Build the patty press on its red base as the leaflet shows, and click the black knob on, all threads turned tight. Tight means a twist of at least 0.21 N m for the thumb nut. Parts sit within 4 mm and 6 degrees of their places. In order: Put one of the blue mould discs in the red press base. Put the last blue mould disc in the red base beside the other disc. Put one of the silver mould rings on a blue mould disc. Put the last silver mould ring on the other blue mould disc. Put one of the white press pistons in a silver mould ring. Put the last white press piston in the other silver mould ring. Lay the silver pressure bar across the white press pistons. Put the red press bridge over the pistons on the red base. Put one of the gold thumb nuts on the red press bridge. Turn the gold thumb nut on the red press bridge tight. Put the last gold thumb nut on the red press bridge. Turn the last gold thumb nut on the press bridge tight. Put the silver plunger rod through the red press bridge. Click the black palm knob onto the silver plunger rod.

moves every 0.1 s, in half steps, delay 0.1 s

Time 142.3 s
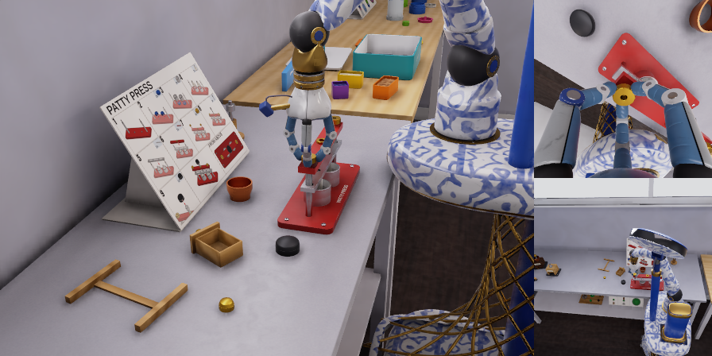C527 R515627532498600500516500599023t500482647i517511646m481509647e579522562

R495502502502536501500
hold
hold
R497500501500498500500i491493495
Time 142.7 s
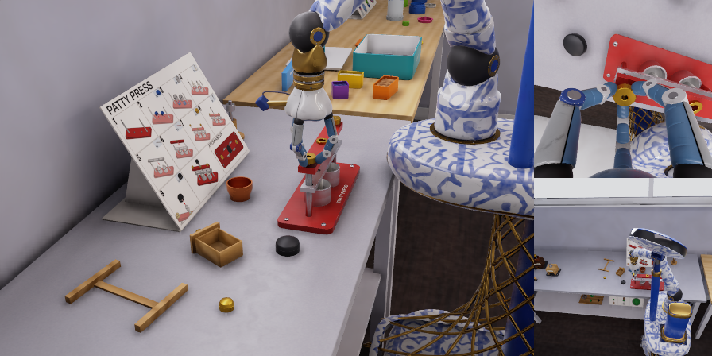C527 R514627532498600500554501584023t500483646i517511646m482510647e579523560

R497500501500488500500t500504499i496496498m506498498
R497502503500474500500t500499500i499500500m499500500
R496502505500456500500i501500500
R497502503500436500500t500498500i502500500m499501500
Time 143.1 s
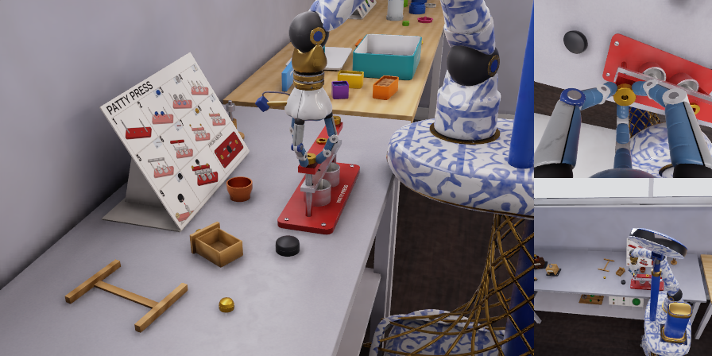C527 R514627532498600500547501588025t500482647i517512646m481510647e579523561

R498500504502414501500t500498500i503501500m500502500
R498500504502394501500t500497500i503502500m500503500
R501500503500386500500t500494500i504502500m498504499
R502500501500386500500t500494499i502500500m498502499
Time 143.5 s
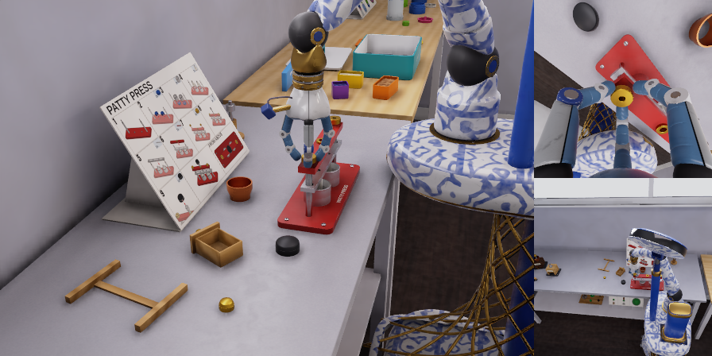C527 R514627533498600501491499600031t500479647i520513646m478511647e578523563

R501498503500386500500t500495499i502500500m499501499
R499498502500386500500t500498500
R500500500500386500500
R502500501502386501500t500501500
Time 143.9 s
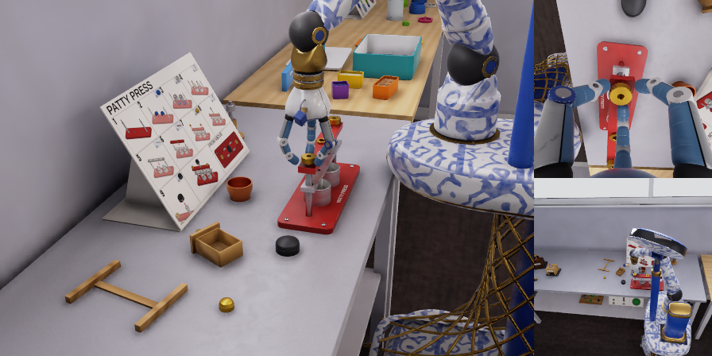C527 R514627533498600500420498560038t500472646i523513646m477513646e576522567

R502498501502386501500t500501500
R500498500501386498500
R500500500501386498500
R500500500500388500500
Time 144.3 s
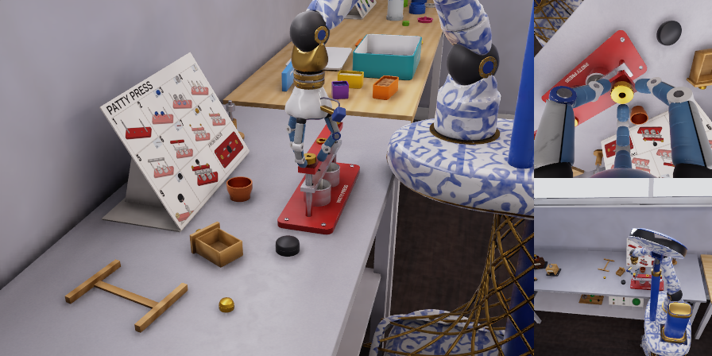C527 R514627533497600500400497491037t500473646i523514646m477513646e574522571

R500498500502388501500
R499498502502386501500
R500500500501386498500
R502500501501386498500
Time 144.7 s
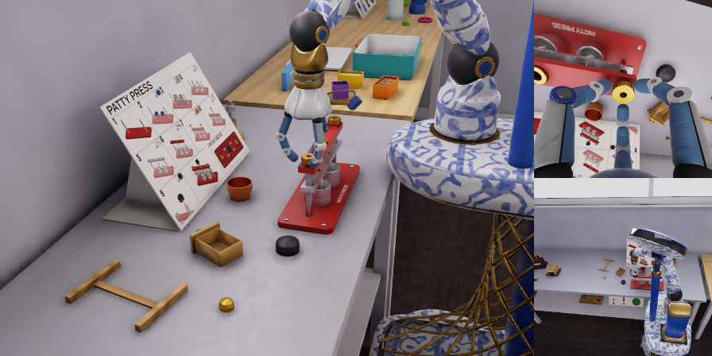C527 R514627533498600500448499415037t500473646i523514646m477513646e572523574

R500498500500386500500
R500498500500386500500
R500500500500388500500
R500500500502388501500
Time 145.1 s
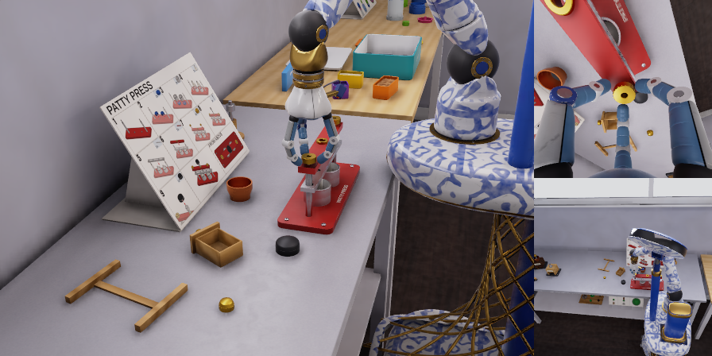C527 R514626533498600500528501404037t500473646i523514646m477513646e569524578

R500498500502386501500
R500498500500386500500
R500500500500386500500
R502500501500390500500
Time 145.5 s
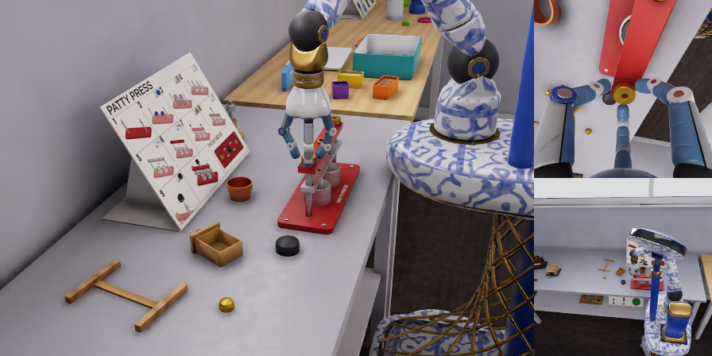C527 R514626533498600500589502455037t500473646i523514646m477513646e566525583

R502498501500408500500
R500498500500430500500
R500500500500462500500e498502504
R500500500500486500500
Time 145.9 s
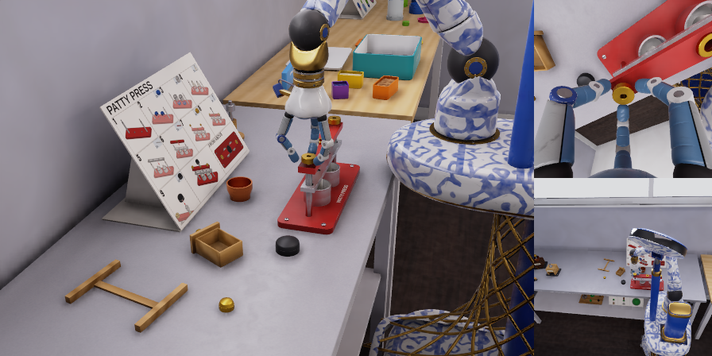C527 R514626533498600500598502521037t500473646i523514646m477513646e563527588

hold
hold
R499500502500506500500t500502500i498499500m502499500
R500500500500510500500t500505500i496498500m504498500
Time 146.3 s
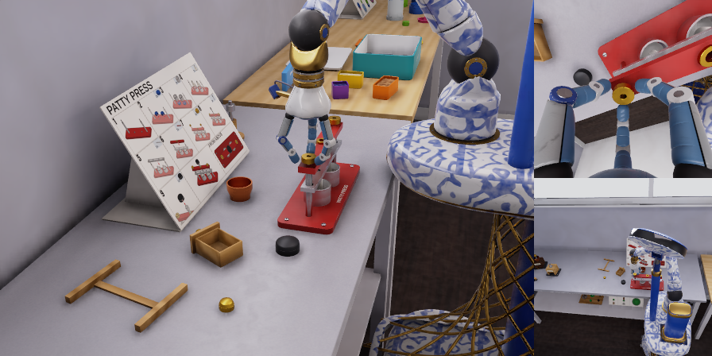C527 R514626533498600500596502528037t500473646i523514646m477513646e564527587

R500500500500516500500
R500500500500524500500t500505500i496497500m504498500
R500500500500542500500t500504500i496497500m504498500
R500500500500564500500t500501500i499499500m501499500
